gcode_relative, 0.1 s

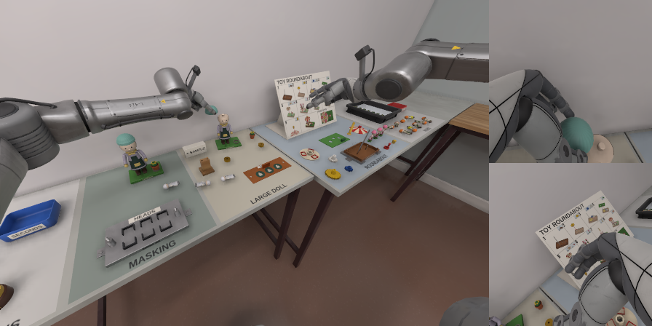R 686 -316 271, 47 66 -58, 82 -58 0, 63, tips 12 11 133, 26 90 135, 6 91 135, -11 43 71. L 870 46 191, 29 -65 -70, -88 -46 6, 33, tips 12 -13 134, 17 -77 136, 7 -48 68, -11 -47 60. Base. Camera 141 -12 464, 77 -10 -63, -13 -99 0

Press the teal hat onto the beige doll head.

T1 G91 G1 X0.1 Y-0.4 Z-0.2 A0.0 B0.0 C0.0 S63.6
T2 G91 G1 X1.7 Y-9.5 Z-1.1 A0.5 B0.0 C0.5 S18.1
